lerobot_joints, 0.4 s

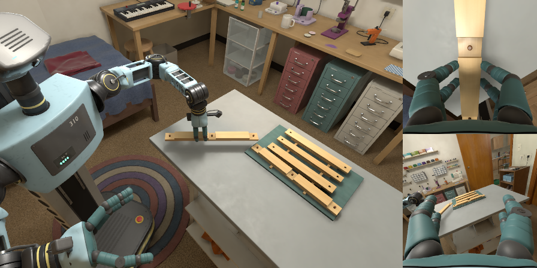R joints 22 31 13 133 -101 69 -87, 479 -166 1150, 66 75 -7, 72 -65 -24, 112, tips 19 -66 131, 19 66 131, -19 66 131, -19 -66 131. L joints 34 77 -31 120 -102 96 -31, 414 356 880, 9 4 -100, 40 -92 -1, 34, tips 19 25 131, 19 -26 132, -19 -25 132, -19 25 132. Torso joints 615. Base. Camera 659 -296 1625, -24 64 -73, 92 38 3
{"right_j1.pos": 22.4, "right_j2.pos": 30.7, "right_j3.pos": 12.6, "right_j4.pos": 132.9, "right_j5.pos": -101.4, "right_j6.pos": 68.5, "right_j7.pos": -86.5, "right_grip.pos": 100, "right_thumb_x.pos": 18.6, "right_thumb_y.pos": -65.8, "right_thumb_z.pos": 131.2, "right_index_x.pos": 18.6, "right_index_y.pos": 65.7, "right_index_z.pos": 131.2, "right_middle_x.pos": -18.6, "right_middle_y.pos": 65.7, "right_middle_z.pos": 131.2, "right_ring_x.pos": -18.6, "right_ring_y.pos": -65.7, "right_ring_z.pos": 131.2, "left_j1.pos": 34.3, "left_j2.pos": 77.4, "left_j3.pos": -31.2, "left_j4.pos": 119.7, "left_j5.pos": -102.4, "left_j6.pos": 95.7, "left_j7.pos": -31.0, "left_grip.pos": 31, "left_thumb_x.pos": 18.6, "left_thumb_y.pos": 25.0, "left_thumb_z.pos": 131.2, "left_index_x.pos": 18.6, "left_index_y.pos": -25.7, "left_index_z.pos": 131.9, "left_middle_x.pos": -18.6, "left_middle_y.pos": -25.4, "left_middle_z.pos": 131.8, "left_ring_x.pos": -18.6, "left_ring_y.pos": 25.4, "left_ring_z.pos": 131.6, "t1.pos": 615.2, "forward.pos": 0.0, "left.pos": 0.0, "turn_left.pos": 0.0}

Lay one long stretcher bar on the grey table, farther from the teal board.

{"right_j1.pos": 22.4, "right_j2.pos": 30.7, "right_j3.pos": 12.6, "right_j4.pos": 132.9, "right_j5.pos": -101.5, "right_j6.pos": 68.5, "right_j7.pos": -86.5, "right_grip.pos": 100, "right_thumb_x.pos": 18.6, "right_thumb_y.pos": -65.8, "right_thumb_z.pos": 131.2, "right_index_x.pos": 18.6, "right_index_y.pos": 65.7, "right_index_z.pos": 131.2, "right_middle_x.pos": -18.6, "right_middle_y.pos": 65.7, "right_middle_z.pos": 131.2, "right_ring_x.pos": -18.6, "right_ring_y.pos": -65.7, "right_ring_z.pos": 131.2, "left_j1.pos": 28.5, "left_j2.pos": 106.6, "left_j3.pos": -36.3, "left_j4.pos": 129.5, "left_j5.pos": -88.0, "left_j6.pos": 74.4, "left_j7.pos": -14.6, "left_grip.pos": 17, "left_thumb_x.pos": 18.6, "left_thumb_y.pos": 12.7, "left_thumb_z.pos": 127.7, "left_index_x.pos": 18.6, "left_index_y.pos": -8.6, "left_index_z.pos": 127.0, "left_middle_x.pos": -18.6, "left_middle_y.pos": -8.5, "left_middle_z.pos": 126.9, "left_ring_x.pos": -18.6, "left_ring_y.pos": 8.8, "left_ring_z.pos": 126.8, "t1.pos": 615.3, "forward.pos": -0.1, "left.pos": 0.1, "turn_left.pos": 0.0}
